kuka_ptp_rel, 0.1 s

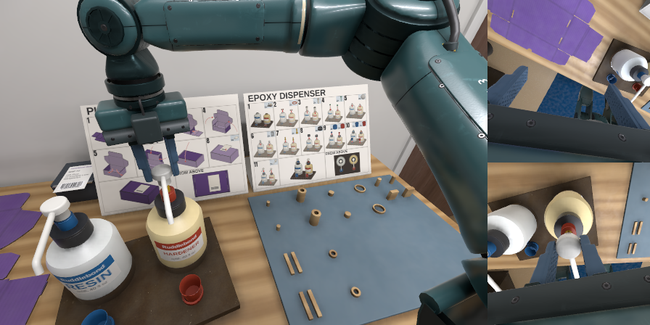R joints 118 11 -99 86 118 -89 69, 430 10 257, -1 0 -100, 6 -100 0, 32. L joints -19 131 35 70 125 -111 15, 412 442 423, 0 0 -100, 16 -99 0, 110. Torso joints 344. Base. Head -19 36. Camera 112 -28 487, 76 -26 -59, -32 -95 0

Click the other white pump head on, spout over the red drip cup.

R: PTP_REL {A1 -0.16, A2 0.01, A3 -0.08, A4 0.10, A5 -0.15, A6 0.16, A7 0.04}
R: GRIP(22.5)
